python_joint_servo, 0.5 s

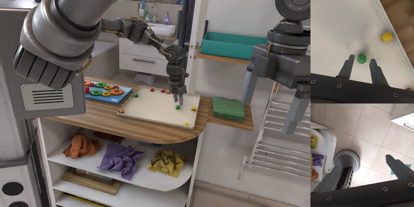R joints -30 137 33 101 -74 37 132, 476 -436 414, 0 0 -100, 0 -100 0, 110. L joints 82 33 -108 75 -59 -13 -33, 633 321 49, 24 6 -97, 26 -97 0, 38. Torso joints 791. Base. Camera 140 -755 619, 28 85 -45, 96 -28 6
right.servo_j([-0.520, 2.396, 0.579, 1.762, -1.298, 0.653, 2.304])
right.gripper.move(0.110)
left.servo_j([1.430, 0.569, -1.883, 1.302, -1.034, -0.224, -0.575])
left.gripper.move(0.038)
torso.move(0.791)
base.move(0.000, 0.000, 0.000)

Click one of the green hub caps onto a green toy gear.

right.servo_j([-0.519, 2.395, 0.578, 1.763, -1.298, 0.653, 2.304])
left.servo_j([1.378, 0.545, -1.892, 1.242, -0.980, -0.231, -0.608])
